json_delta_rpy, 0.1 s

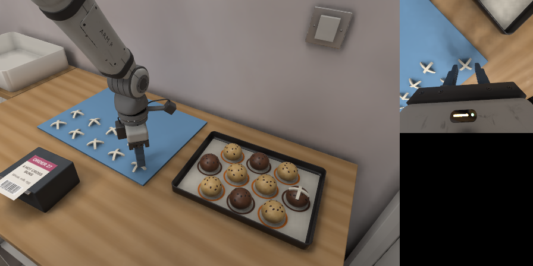R 564 22 51, 0 -1 -100, -67 -74 1, 40. Base. Camera 182 -363 558, 68 37 -63, 50 -86 4

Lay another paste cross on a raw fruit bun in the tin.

{"arm": {"position": {"x": -0.1, "y": -0.2, "z": -0.4}}}
